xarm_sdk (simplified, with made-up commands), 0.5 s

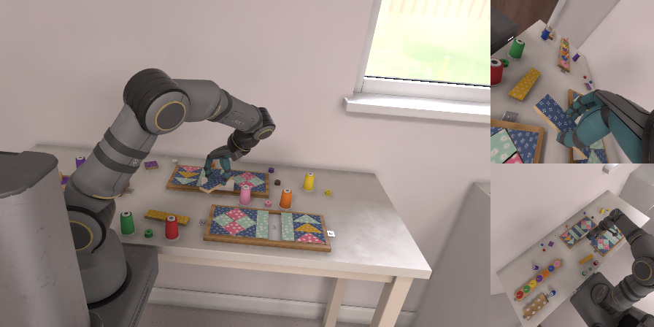R 377 -212 95, -3 2 -100, 50 87 0, 29, tips 12 18 105, 20 59 105, 6 59 106. Base. Camera -431 -306 567, 89 2 -46, 6 -100 7
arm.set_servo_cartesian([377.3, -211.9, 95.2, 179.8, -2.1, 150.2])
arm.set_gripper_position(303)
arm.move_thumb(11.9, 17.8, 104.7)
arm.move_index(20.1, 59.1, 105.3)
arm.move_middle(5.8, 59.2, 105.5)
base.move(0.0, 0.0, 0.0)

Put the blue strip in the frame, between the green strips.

arm.set_servo_cartesian([322.8, -330.4, 88.8, 180.1, -3.2, 171.8])
arm.set_gripper_position(149)
arm.move_thumb(12.9, 20.8, 104.7)
arm.move_index(19.9, 57.8, 105.0)
arm.move_middle(5.8, 57.8, 105.1)
base.move(0.0, -0.1, 0.0)
